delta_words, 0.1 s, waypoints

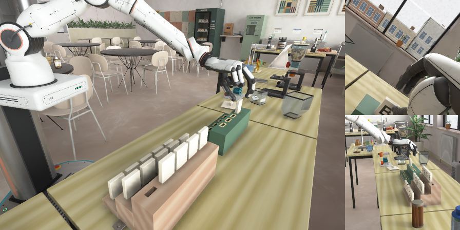R 289 249 737, 39 89 -25, 74 -46 -49, 41, tips 21 35 176, 33 97 178, 8 98 178, -14 56 91, -30 56 83. Base. Camera 418, 1 43 90, 100 -2 0

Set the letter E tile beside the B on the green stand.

R left 34 up 12 near 48 tipaway 0 open 1t500500500i500500499m500500500r500501503l501500501 B500500500
